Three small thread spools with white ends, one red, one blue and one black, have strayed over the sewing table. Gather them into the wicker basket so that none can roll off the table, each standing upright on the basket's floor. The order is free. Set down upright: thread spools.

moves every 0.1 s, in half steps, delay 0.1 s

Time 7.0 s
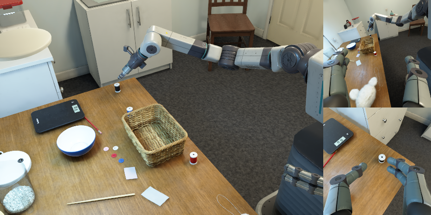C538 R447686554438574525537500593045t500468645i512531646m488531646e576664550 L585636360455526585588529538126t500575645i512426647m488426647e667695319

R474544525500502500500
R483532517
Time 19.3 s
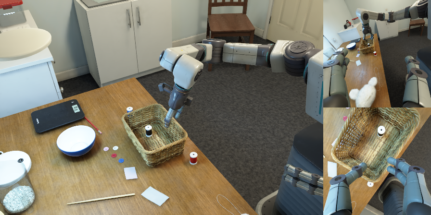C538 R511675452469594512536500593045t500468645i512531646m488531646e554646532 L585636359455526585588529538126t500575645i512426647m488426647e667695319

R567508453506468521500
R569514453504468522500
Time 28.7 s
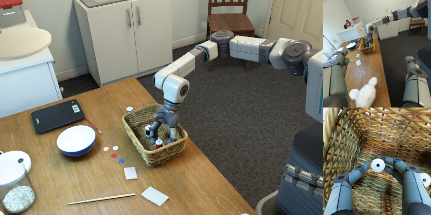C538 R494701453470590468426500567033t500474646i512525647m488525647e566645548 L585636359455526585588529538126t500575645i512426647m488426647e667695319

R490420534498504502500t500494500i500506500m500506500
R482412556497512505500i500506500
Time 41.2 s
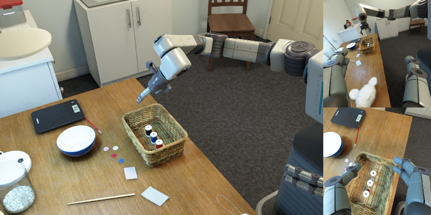C538 R484664480454579541566500575074t500454646i512545647m488545647e555641536 L585636359455526585588529538126t500575645i512426647m488426647e667695318

hold
hold
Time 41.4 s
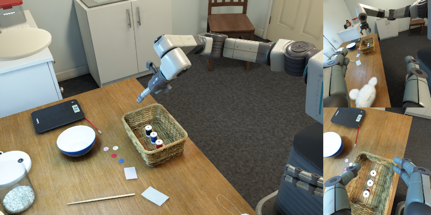C538 R484664480454579541566500575074t500454646i512545647m488545647e555641536 L585636359455526585588529538126t500575645i512426647m488426647e667695318

done
